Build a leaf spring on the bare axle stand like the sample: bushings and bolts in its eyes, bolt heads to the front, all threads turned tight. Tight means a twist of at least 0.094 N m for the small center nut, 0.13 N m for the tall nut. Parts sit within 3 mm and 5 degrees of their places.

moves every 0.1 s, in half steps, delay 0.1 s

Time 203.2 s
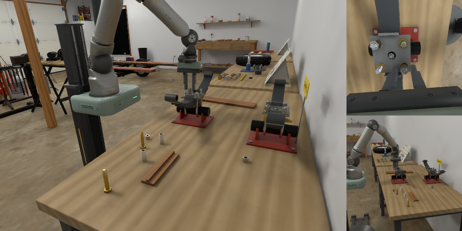C522 R517565498500600500402500521028e447451486

R500500500500394500500
R500500500500394500500e494518457
R500500500500394500500
R500500500500402500500
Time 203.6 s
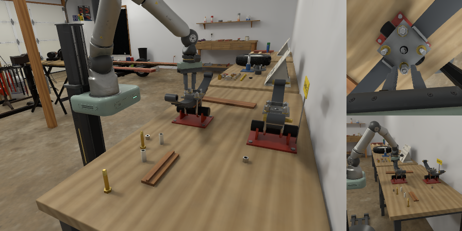C522 R517565498500600499412499452028e447453479

R500500500500440500500
R500500500500480500500
hold
R500500500500500500472
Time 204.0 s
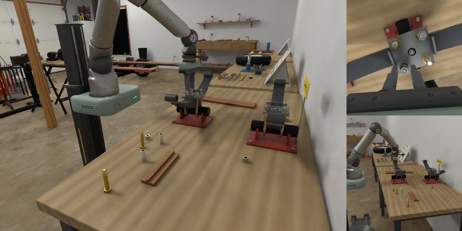C522 R517565498500600499435499424028e446456474

hold
hold
hold
hold
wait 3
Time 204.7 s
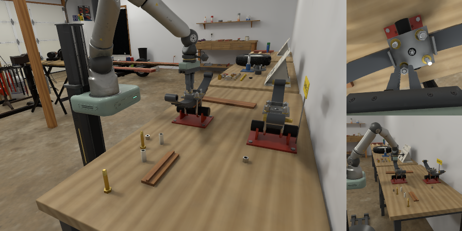C522 R517565498500600499435500424016e446456474

R500500500500508500500
R500500500500544500500
R500500500500584500500
R500500500500602500500
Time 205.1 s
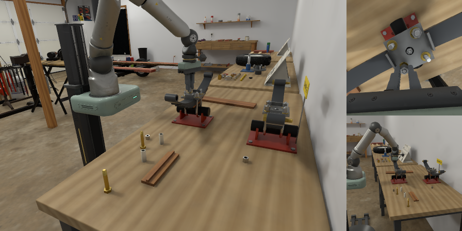C522 R517565498500600500414500449016e447454478

R500500500500606500500
R500500500500606500500
R500500500500606500500
R502500500500606500500
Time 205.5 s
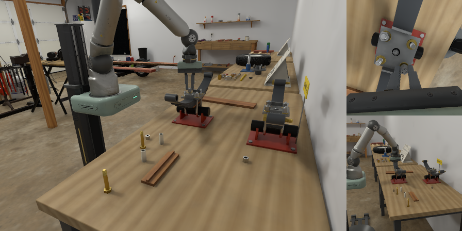C522 R517565498500600500404500527016e447450487

R502500500500606500500
R502500500500606500500
R502500500500604500500
R502500500500604500500
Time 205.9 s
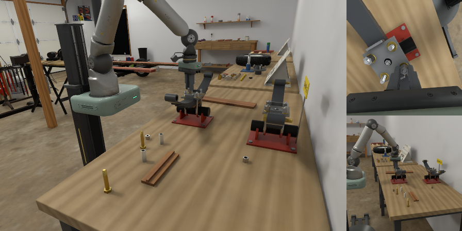C522 R517565498500600500452500588016e448448494

R502500500500606500500e505494521
R502500500500606500500
R502500500500606500500
R502500500500606500500
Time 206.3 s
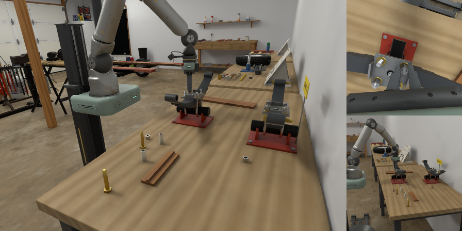C522 R517565498500600500521500598016e449447498

R502500498500606500500
R502500498500604500500
R502500498500606500500
R502500498500606500500
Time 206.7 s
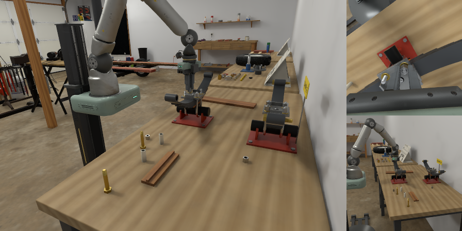C522 R517565498500600501590500544016e450447505

R502500498500606500500
R502500498500606500500
R502500498500604500500
R500500498500604500500e502500514
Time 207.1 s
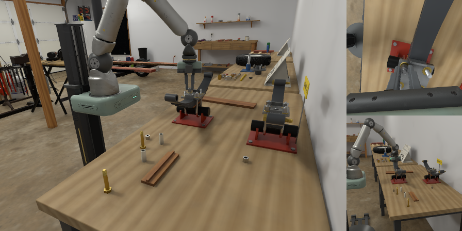C522 R517565498500600501597500475016e451446508

R500500498500606500500
R500500498500606500500
R500500498500598500500
R500500498500562500500
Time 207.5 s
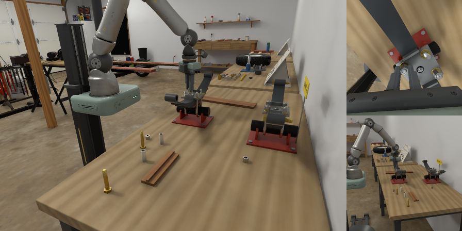C522 R517566498501600501543500410016e451446514

hold
hold
hold
R500500498500500502512
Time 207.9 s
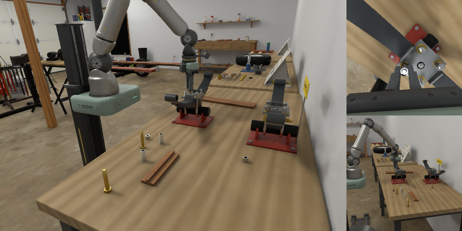C522 R517566498501600500534500406016e451446514

hold
hold
hold
R500500502500476500500
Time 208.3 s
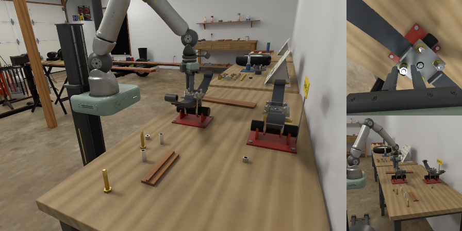C522 R517565498500600500533500406028e452447514

R500500502500432500500
R500500500500404500500
R500500500500396498500
R500500500500394498500
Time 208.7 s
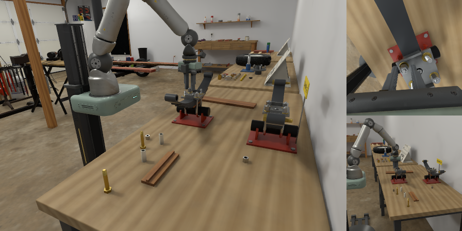C522 R517566498500600500577500436028e451446512

R500500500500394500500
R500500500500394500500
R500500500500394500500
R500500500500394500500
